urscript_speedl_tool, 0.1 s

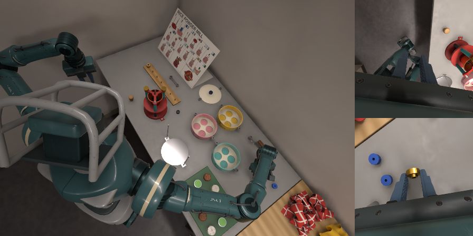R 514 974 134, 14 90 -41, -97 3 -25, 26. L -335 708 504, 0 100 0, 95 0 31, 25. Base. Camera 1020, 8 90 43, 100 -9 0

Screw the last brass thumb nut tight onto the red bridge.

speedl(in_tool([0.000, -0.006, -0.022, 0.00, 0.86, -0.22]), a=5) # right
rq_move(255) # right
speedl(in_tool([0.000, 0.000, 0.000, 0.00, 0.00, 0.00]), a=5) # left
rq_move(197) # left
set_base([0.000, 0.000, 0.00])
